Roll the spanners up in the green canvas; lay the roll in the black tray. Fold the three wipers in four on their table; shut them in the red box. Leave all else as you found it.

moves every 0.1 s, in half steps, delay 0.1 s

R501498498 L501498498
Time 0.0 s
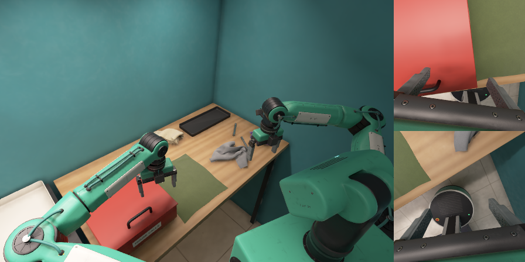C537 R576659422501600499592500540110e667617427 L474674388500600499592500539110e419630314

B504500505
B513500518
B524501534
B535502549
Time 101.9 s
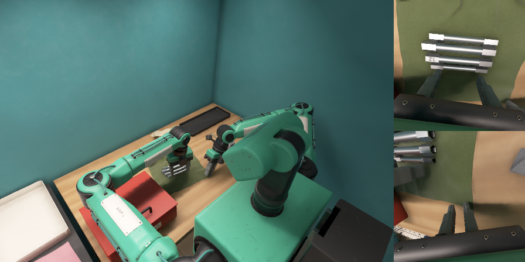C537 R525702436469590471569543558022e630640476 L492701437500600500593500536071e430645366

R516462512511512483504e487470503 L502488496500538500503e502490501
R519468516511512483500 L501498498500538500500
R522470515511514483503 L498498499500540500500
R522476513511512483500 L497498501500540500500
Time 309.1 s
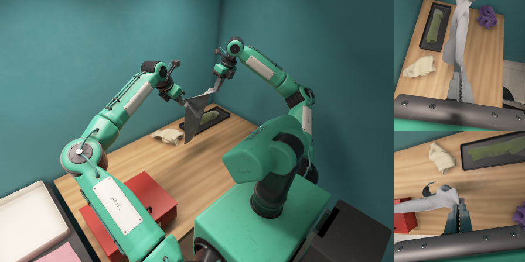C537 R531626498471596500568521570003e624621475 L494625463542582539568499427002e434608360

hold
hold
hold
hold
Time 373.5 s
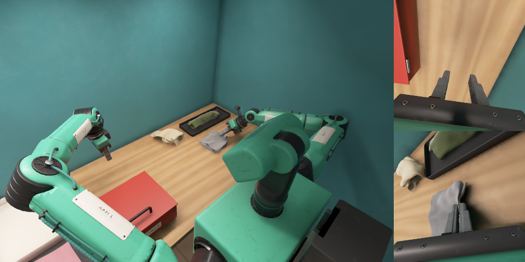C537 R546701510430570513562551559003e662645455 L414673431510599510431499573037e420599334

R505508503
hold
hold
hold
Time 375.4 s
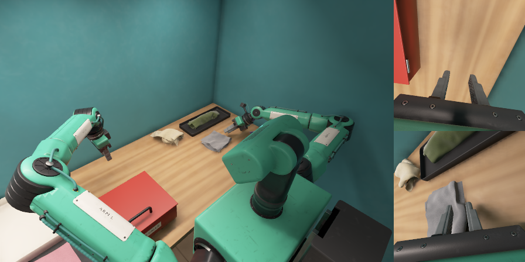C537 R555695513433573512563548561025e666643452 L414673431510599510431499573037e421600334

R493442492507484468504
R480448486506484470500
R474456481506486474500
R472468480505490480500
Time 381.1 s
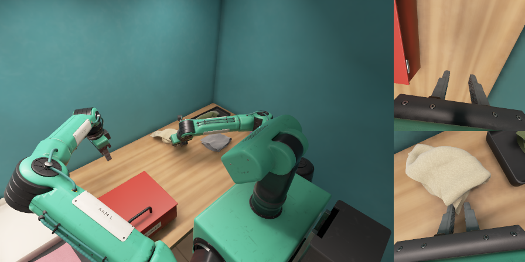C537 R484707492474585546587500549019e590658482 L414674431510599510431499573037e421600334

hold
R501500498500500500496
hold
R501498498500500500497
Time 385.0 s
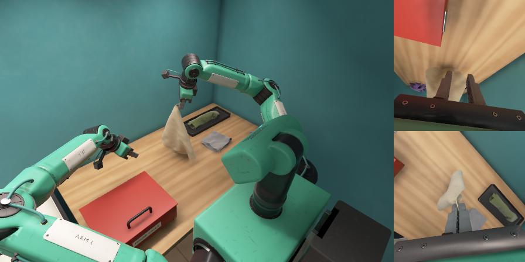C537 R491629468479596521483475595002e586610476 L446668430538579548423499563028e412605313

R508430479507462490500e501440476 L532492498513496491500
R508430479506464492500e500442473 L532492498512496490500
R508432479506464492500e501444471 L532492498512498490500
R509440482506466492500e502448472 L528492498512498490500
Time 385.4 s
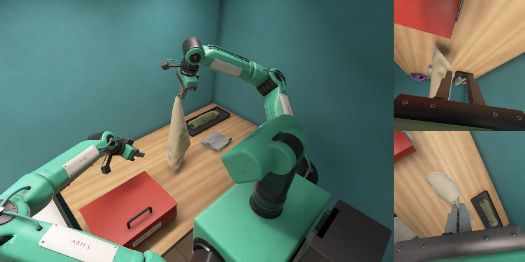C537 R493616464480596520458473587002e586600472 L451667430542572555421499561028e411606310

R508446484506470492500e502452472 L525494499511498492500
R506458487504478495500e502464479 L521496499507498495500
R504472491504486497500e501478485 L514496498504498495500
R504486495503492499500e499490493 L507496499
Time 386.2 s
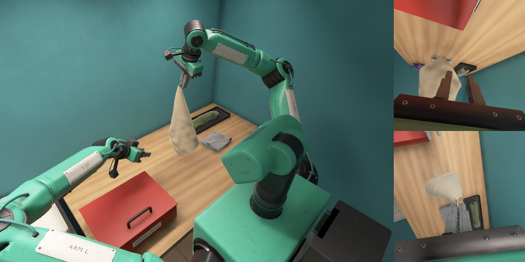C537 R494603461481596520437472572002e588588465 L457666430545564562419500559028e410608308

hold
hold
hold
hold
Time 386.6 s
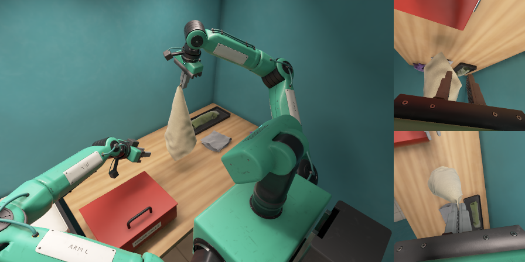C537 R494603461481596520437472572002e588588465 L457666430545564562419500559028e410608308

hold
hold
hold
hold
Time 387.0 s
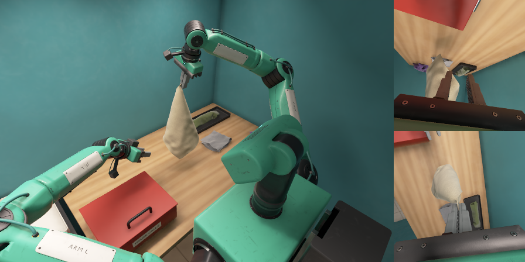C537 R494603461481596520437472572002e588588465 L457666430545564562419500559028e410608308

hold
hold
hold
hold
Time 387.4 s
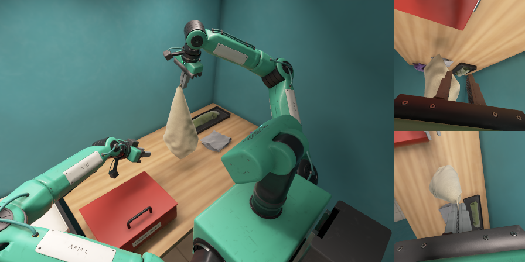C537 R494603461481596520437472572002e588588465 L457666430545564562419500559028e410608308

hold
hold
hold
hold
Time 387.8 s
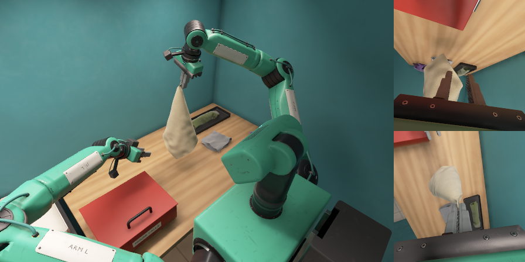C537 R494603461481596520437472572002e588588465 L457666430545564562419500559028e410608308

hold
hold
hold
hold
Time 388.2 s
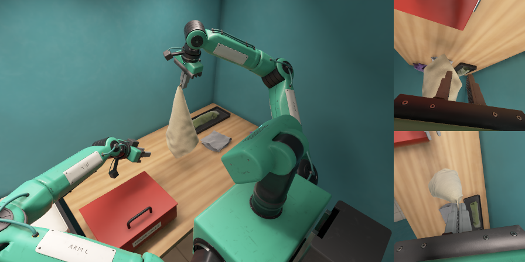C537 R494603461481596520437472572002e588588465 L457666430545564562419500559028e410608308

hold
hold
hold
hold
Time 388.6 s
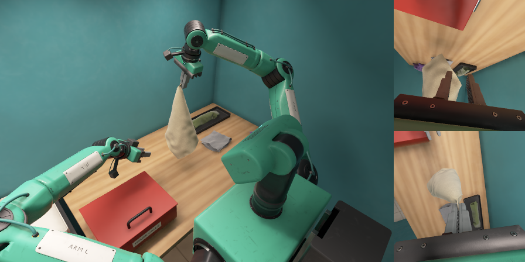C537 R494603461481596520437472572002e588588465 L457666430545564562419500559028e410608308

hold
hold
hold
hold
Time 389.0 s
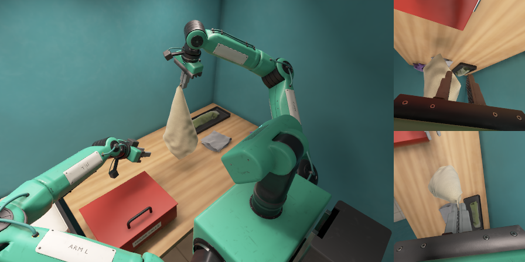C537 R494603461481596520437472572002e588588465 L457666430545564562419500559028e410608308

hold
hold
hold
hold
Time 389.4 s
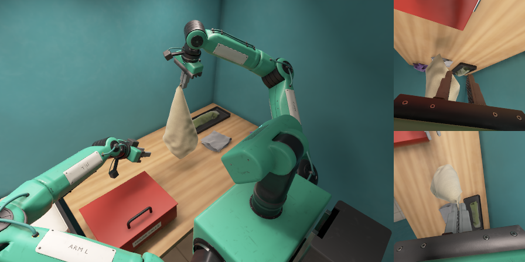C537 R494603461481596520437472572002e588588465 L457666430545564562419500559028e410608308

hold
hold
hold
hold
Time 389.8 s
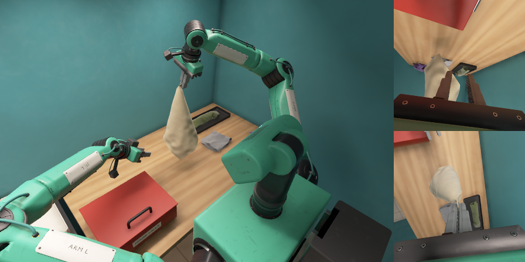C537 R494603461481596520437472572002e588588465 L457666430545564562419500559028e410608308

hold
hold
hold
hold
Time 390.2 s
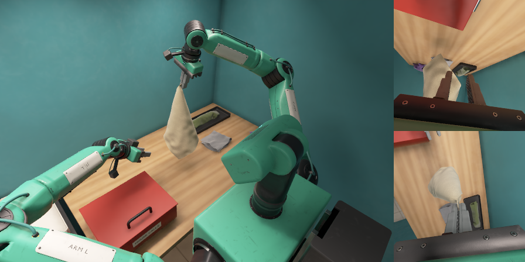C537 R494603461481596520437472572002e588588465 L457666430545564562419500559028e410608308

hold
hold
hold
hold
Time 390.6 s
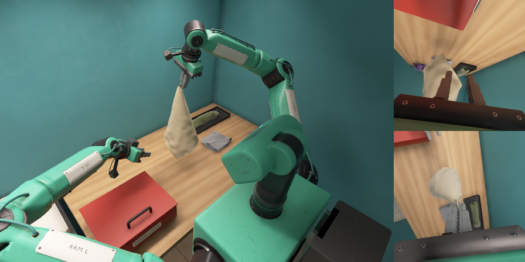C537 R494603461481596520437472572002e588588465 L457666430545564562419500559028e410608308

hold
hold
hold
hold
R504498497495512502500
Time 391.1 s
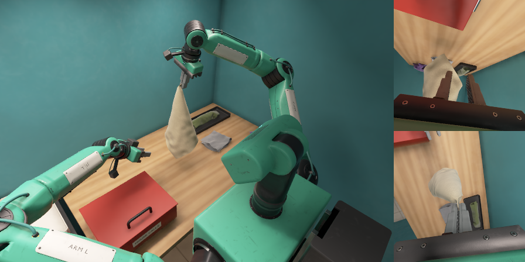C537 R494603461481596520437472572002e588588465 L457666430545564562419500559028e410608308

R505498498487528505500
R508496497480542508500
R510496498475554510500e511502501
R510496498473560514500e515500501
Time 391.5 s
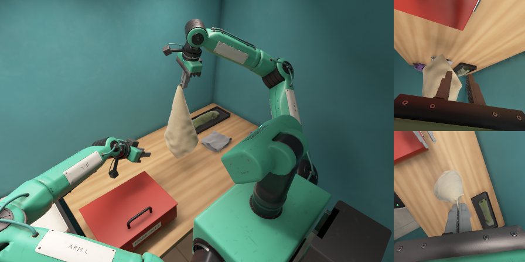C537 R495603460480597513462481591002e589588466 L457666430545564562419500559028e410608308

R510498498471560513500e516504503
R508496497472560511500e516504503
R507496499472562511500
R505496498471562513500
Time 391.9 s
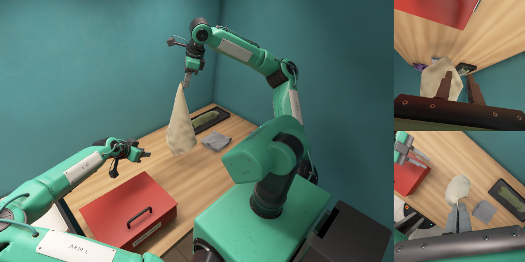C537 R496602460475597503508499600002e593589466 L457666430545564562419500559028e410608308

R505498498473560514500
R505496498473560514500e526502502
R504496500472562511500
R504496500470560507500
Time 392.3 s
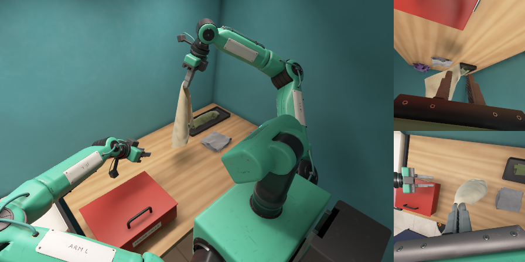C537 R497602461466594497550521584002e599590466 L457666430545564562419500559028e410608308

R503498499468558506500
R504498497462554501500e512502499
R506498496458552495500
R506498496456552494500
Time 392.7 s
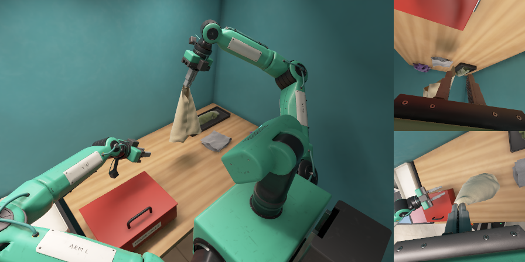C537 R498602461462592486578540548002e603591466 L457666430545565562419500559028e410608308

R504500497456550494500
R502498496456550494500
R502498496454550493500e510506503
R502498496454550493500 L502498496
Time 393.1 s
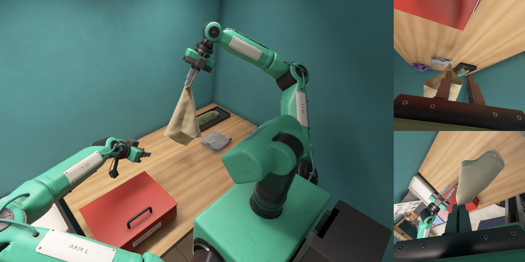C537 R498602460459587473589544507002e604592467 L457666430545565562419500559028e410608308

R501496498456550494500
R501498498457550492500
R500498500457550492500
R498500499461546494500e522506500
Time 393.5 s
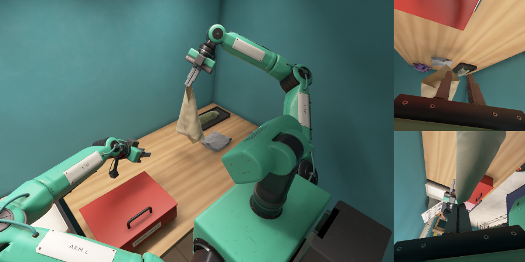C537 R498602460450577461584531455002e610595468 L457666430545565562419500559028e410608308

R498498499464540496500
R499496497473530496500
R500498500483520498500
R500500500492512498500e501512507
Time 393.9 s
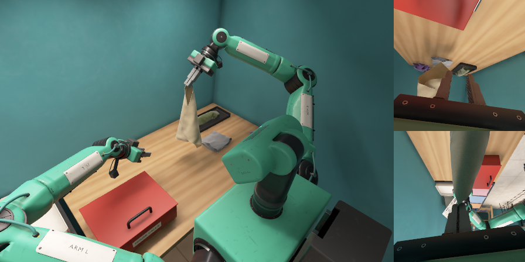C537 R497602461443570458571517432002e614596468 L457666430545565562419500559028e410608308

hold
R500498496500500500500
hold
hold
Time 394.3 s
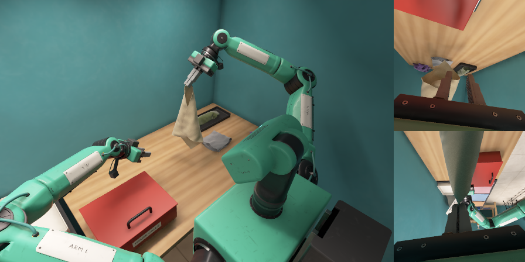C537 R497602461442570459570516430002e614598469 L457666430545565562419500559028e410608308

R501498498
hold
hold
hold
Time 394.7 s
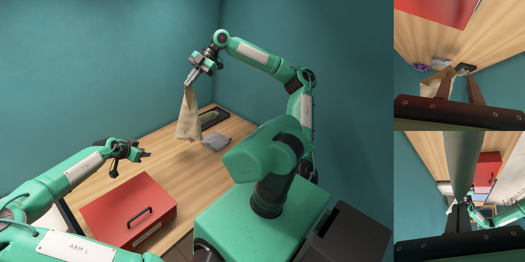C537 R497602461442570458570516430002e614598469 L457666430545565562419500559028e410608308

hold
hold
hold
hold
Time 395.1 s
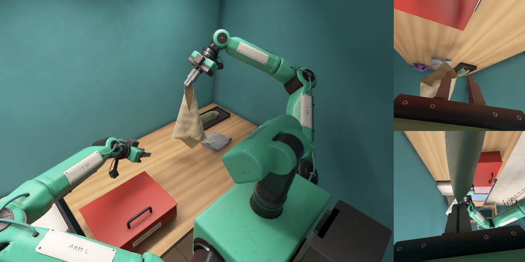C537 R497602461442570458570516430002e614598469 L457666430545565562419500559028e410608308

hold
hold
hold
hold
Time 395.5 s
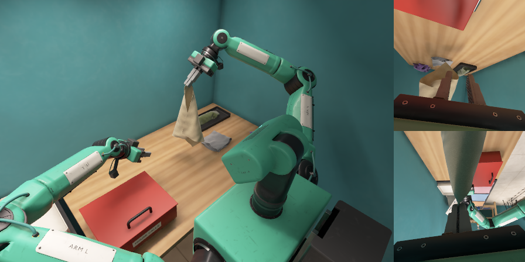C537 R497602461442570459570516430002e614598469 L457666430545565562419500559028e410608308

hold
hold
hold
hold
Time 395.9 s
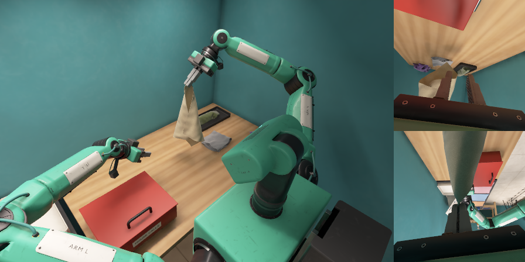C537 R497602461442570459570516430002e614598469 L457666430545565562419500559028e410608308

hold
hold
hold
hold
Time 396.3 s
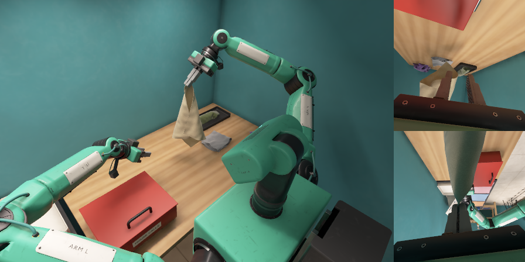C537 R497602461442570459570516430002e614598469 L457666430545565562419500559028e410608308

hold
hold
hold
hold
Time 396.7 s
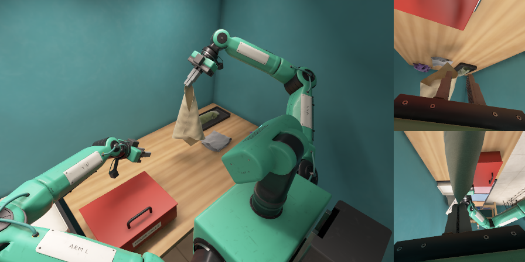C537 R497602461442570459570516430002e614598469 L457666430545565562419500559028e410608308

hold
hold
hold
hold
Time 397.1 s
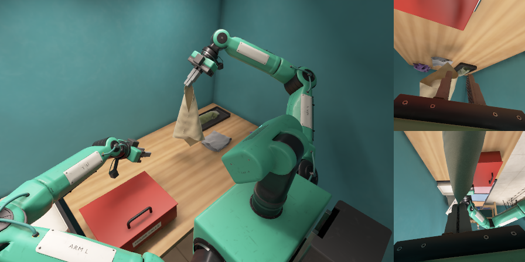C537 R497602461442570459570516430002e614598469 L457666430545565562419500559028e410608308

hold
hold
hold
hold
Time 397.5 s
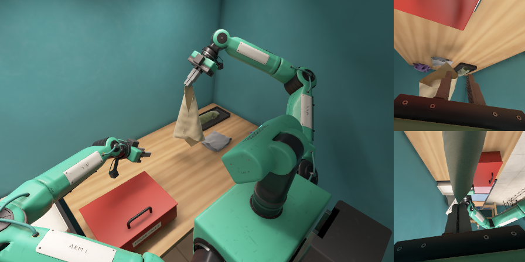C537 R497602461442570459570516430002e614598469 L457666430545565562419500559028e410608308

hold
hold
hold
hold
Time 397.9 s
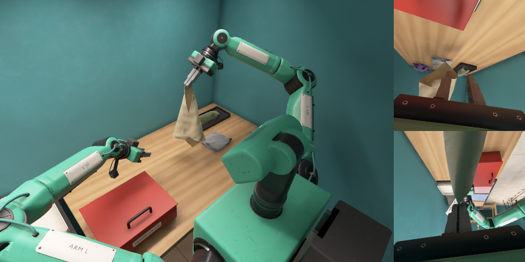C537 R497602461442570459570516430002e614598469 L457666430545565562419500559028e410608308

L503498499
R502498496504494500500 L507498499503500499500
R502498496511488501500 L513498500503498499500
R502498496515480501500 L520498501504496497500
R503500495520474501500 L525496503504496497497
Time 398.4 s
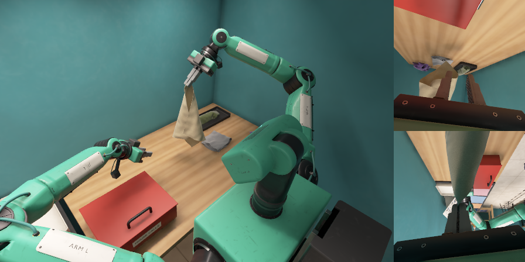C537 R497602461445573458575521438002e612597469 L460666431545563563419500558028e410607309

R503500495522470500500 L527498504505496498500
R502498496524470501500 L528498502505496498500
R500498496524470501500 L528496502504496497500
R502498496522472500500e473486496 L527496504504496497500
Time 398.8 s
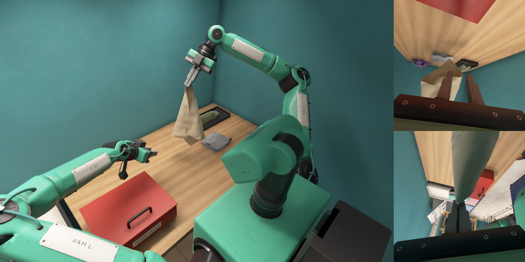C537 R498602460454579460587530460002e607596469 L465666432544560567417499556025e412604311

R502498496522472500500 L529498505505496498500
R502498496522472500500 L530496503506496496500
R502500496524470501500 L530496503506496496500
R500500496522470500500 L528498502504496497500
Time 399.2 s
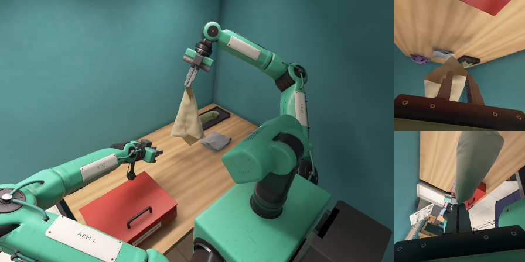C537 R498602460462586465593535485002e603593468 L471666433543557570415499553025e415599314

R501498498522470500500 L527496504504496497500
R501498498521472502500e480488495 L528498502505496498500
R501498498523472503500 L528498502505496498500
R502496496524470501500 L530496503504496497500
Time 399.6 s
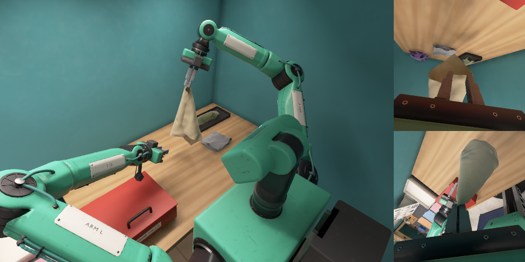C537 R498602460468591472593536511002e599591467 L477665434542554573414499550025e420592318

R502498496522470500500 L529496505504496495500
R499498497522472500500 L527498504506496496500
R500498500522472500500 L528498502505496498500
R501496498521472502500 L528496502504496497500
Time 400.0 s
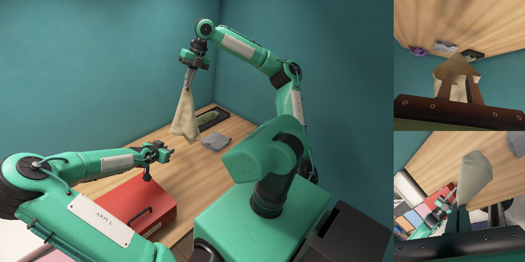C537 R497602461473595482587532537002e596590467 L483665436541550576412500547025e426585324

R501496498520474501500 L525496503504496497500
R499498497518478500500e492492494 L521498502504496497500
R499498497513482500500 L516498499
R501498498511488501500 L512498499503498499500
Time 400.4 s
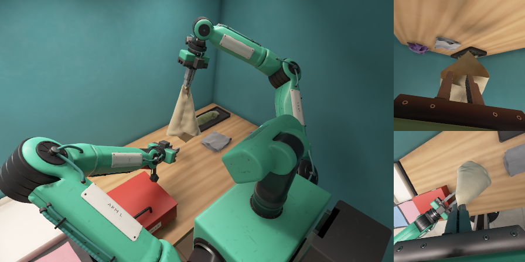C537 R497602461476596489579526555002e595588466 L487665436540548578411500545025e431581328

hold
R499498497502498501500
hold
hold
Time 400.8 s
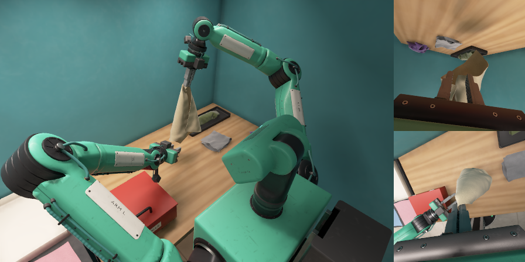C537 R497602461475596491578525558002e595588466 L488665437539547579410500545025e432580328

R502498496
hold
hold
hold
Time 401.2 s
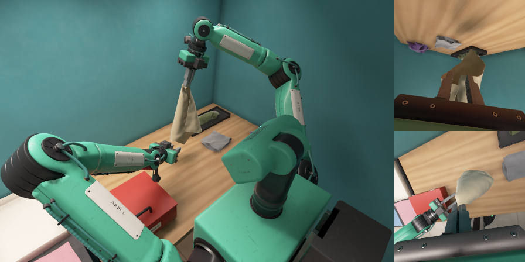C537 R497602461475596491578525558002e595588466 L488665437539547579410500545025e432580328

hold
hold
hold
hold
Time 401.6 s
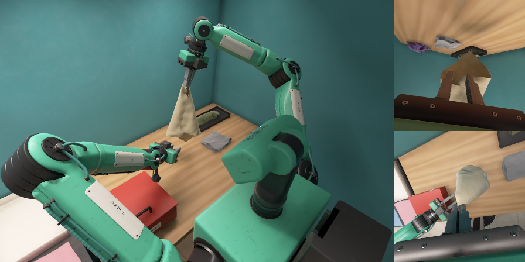C537 R497602461475596491578525557002e595588466 L488665437539547579410500545025e432580328

hold
hold
hold
hold
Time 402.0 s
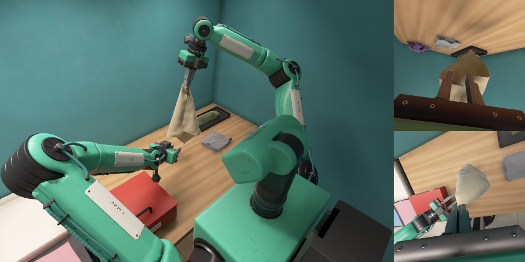C537 R497602461475596491578525557002e595588466 L488665437539547579410500545025e432580328

hold
hold
hold
hold
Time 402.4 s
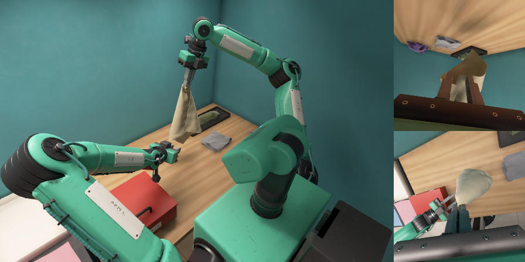C537 R497602461475596491578525557002e595588466 L488665437539547579410500545025e432580328

hold
hold
hold
hold
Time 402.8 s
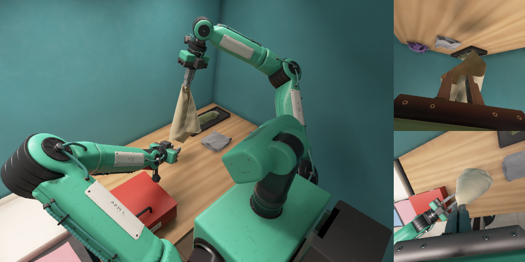C537 R497602461475596491578525557002e595588466 L488665437539547579410500545025e432580328

hold
hold
hold
hold
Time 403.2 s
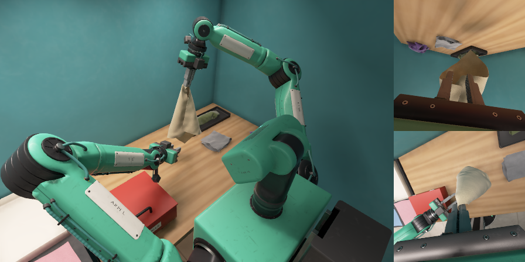C537 R497602461475596491578525557002e595588466 L488665437539547579410500545025e432580328

hold
hold
hold
hold
